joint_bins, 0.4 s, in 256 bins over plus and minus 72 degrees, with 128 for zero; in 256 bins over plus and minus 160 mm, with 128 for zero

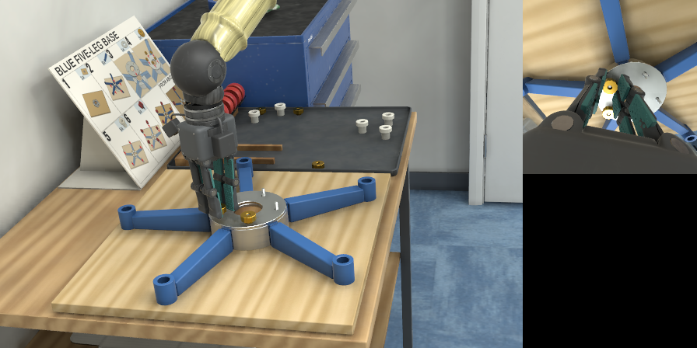R joints 114 20 48 93 -65 -58 -85, 785 -44 93, -1 1 -100, -62 -78 0, 22. Torso joints 621. Base. Camera 481 1058 657, 18 -89 -42, -98 -15 -10

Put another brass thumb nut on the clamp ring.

138 117 110 128 148 142 203 0 128 128 128 128
